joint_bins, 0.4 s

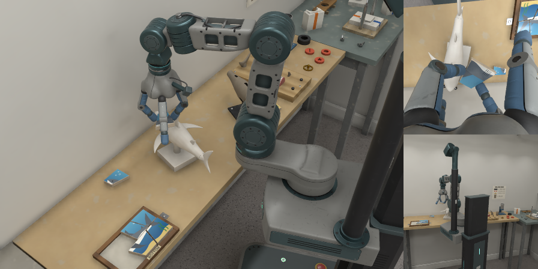R joints 4 -3 -11 116 2 75 -22, 496 -18 221, 0 -1 -100, 94 34 0, 35, tips 0 -26 157, 109 0 150, 0 28 157, -98 0 155. Torso joints 586. Base. Camera 126 918 1058, 20 -71 -67, -97 -26 -1

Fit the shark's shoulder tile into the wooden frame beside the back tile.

96 111 151 134 126 98 135 33 128 128 128 128 128 128 128 128 128 128 128 128 128 128 128 128
